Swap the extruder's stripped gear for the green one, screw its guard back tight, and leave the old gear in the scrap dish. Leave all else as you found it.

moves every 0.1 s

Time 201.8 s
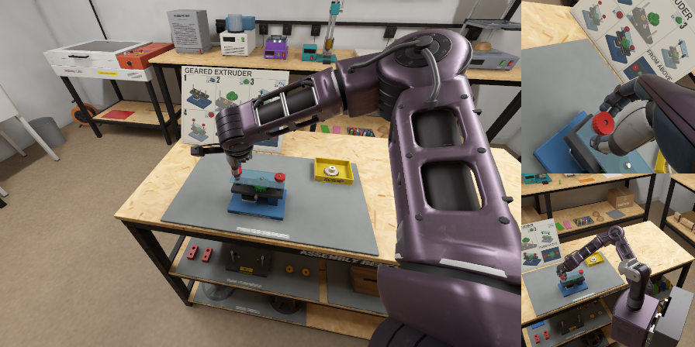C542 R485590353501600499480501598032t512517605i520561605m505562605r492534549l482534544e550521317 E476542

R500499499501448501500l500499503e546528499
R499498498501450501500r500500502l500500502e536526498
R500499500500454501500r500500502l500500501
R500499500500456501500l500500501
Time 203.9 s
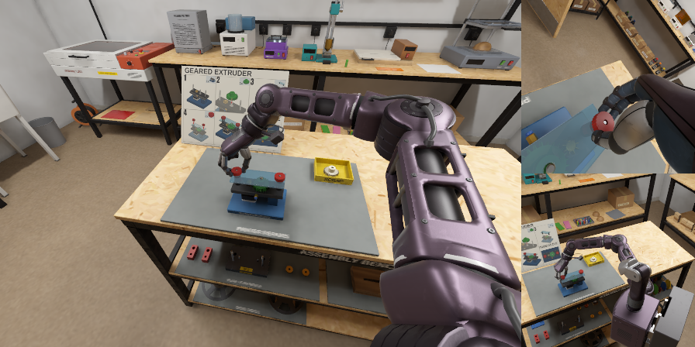C542 R485590353501600500400501490020t513523604i521556605m505556604r492534551l482534546e560542321 E476542

R499499499500548501500t502523492i498489497m500490496r500500498e520475487
R499499499500544501500t502522492i498490497r500500498l500500498
R499499499500541500500t502520493i498491497m500491497r500501498
R499499499500541500500t502518495i498492498m500492498l500501498e498486496
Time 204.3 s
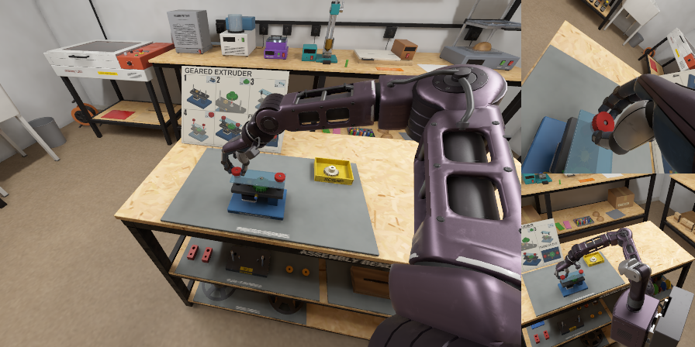C542 R485590353501600500415501553021t512523604i520556605m505556605r492535548l482534544e565530316 E476542

R499499499500540500500t502517495e498506503
R500499500500543500500t503516495i499493498m500492497r499501499
R500499500500548500500t503515496m500492497
R499499499500550500500t502514496i499493498m500493497
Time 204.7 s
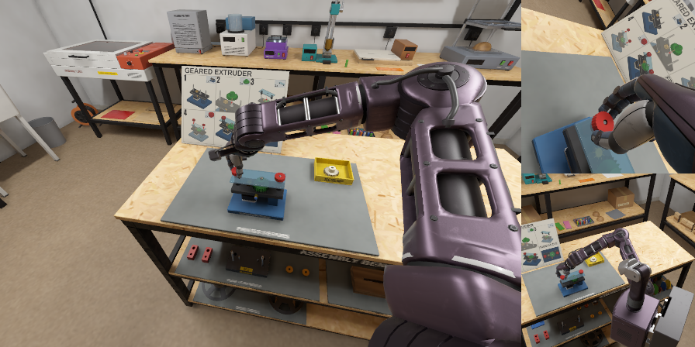C542 R485590353501600499467501594021t513523604i520556605m505557605r491536547l482535543e560530318 E476542

R499500499500552500500t501516495i499492498m500492497e457482504
R499500499500551500500t502518495i498491498e446469497
R499499499500551499500t502520494m499491497e439463489
R500499499500552499500t502520493i498491497e435467483
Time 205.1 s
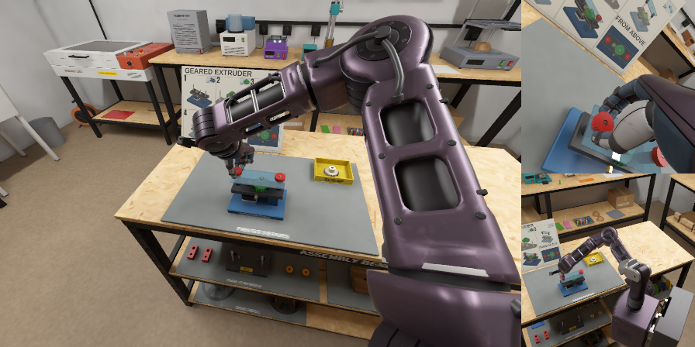C542 R485591353500600499543501590021t513522604i520556605m505556605r491536547l482535543e538518317 E476542

R500499499501552499500t502519494e438480483
R500499499501537500500t501509498i500496499m500496499e458492488
R500499499500516500500t500499500i500500501m501500500
R501499499500491500500t500498500i500503500m501503500
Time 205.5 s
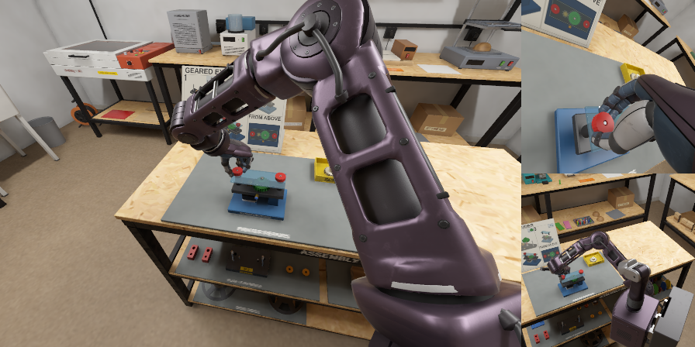C542 R486590353500600500576500565024t512521605i520557606m505557605r491536547l482535543e520513312 E476542

R500499499500466500500t500496500i500504500m501504500
R500499498500452500500t500497500i500505500m500505500e542497504
R500500497500448500500i500503500m500502500e558514513
R499500498500448500500m500501500r500499502l500499502e567532517
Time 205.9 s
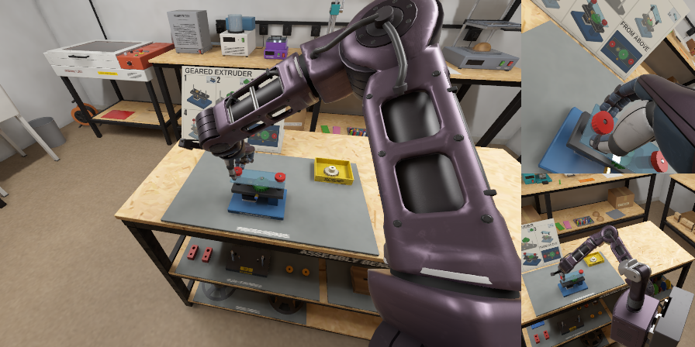C542 R485591353501600499517501599031t512517605i520561605m505561605r491536547l482535543e537514314 E476542

R499500500500448501500r500499503l500499505e567543514
R500499500500448501500l500499504e558540506
R500498499501449501500r500499505l500500502
R499499498501451501500l500500501
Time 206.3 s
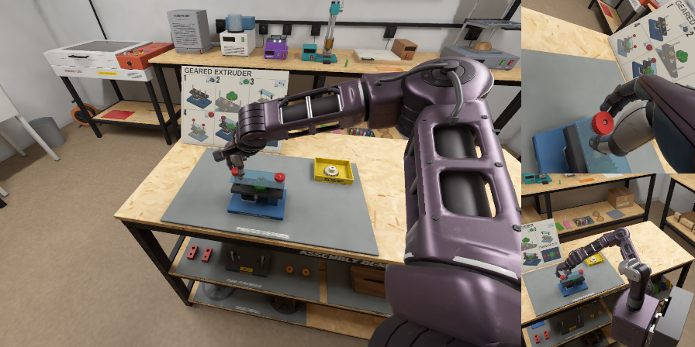C542 R485590353501600500443501582032t512517605i520561605m506561605r491534552l481534547e560528317 E476542

R499499499500454501500r500499504l501500501
R499499500500457501500
R499499500500457501500r500500502l500500501e509531505
R500499500500457501500l500500501
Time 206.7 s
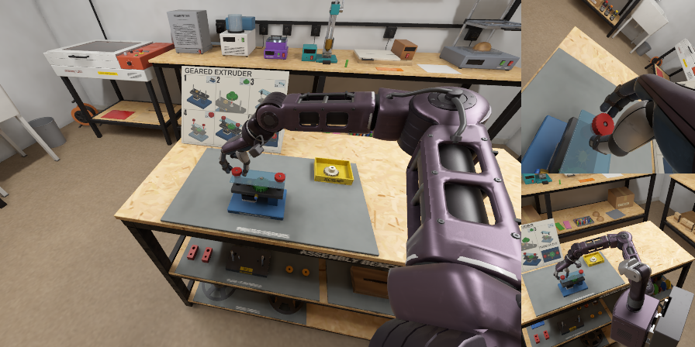C542 R485590353501600500405501531032t512517605i520561605m506561605r491533555l482533548e566537318 E476542

R501500500500454500500l500500501
R499500499501450500500
R498500499500450501500l501500501e469513512
R499500499500450501500t500504500i500497500m500497500l501499501e462505511
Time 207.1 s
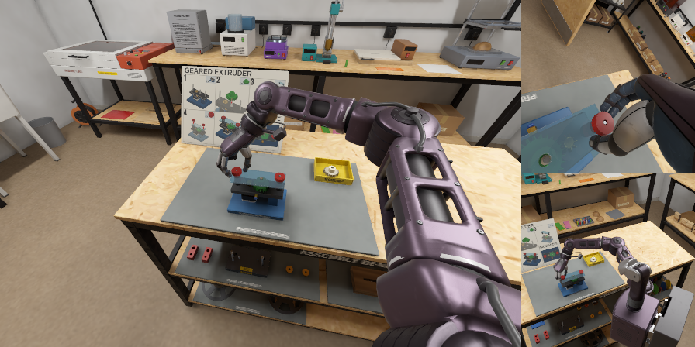C542 R485590353500600500409500459032t512517605i520561605m506561605r491534556l482533549e558546322 E476542

R499499498500465500500t500506500i500495500m500495500
Re486498503
R500499499501497499500t500502500i500499500m499500500
R500499499t501510497i500497499m500497499r500500498l500500499
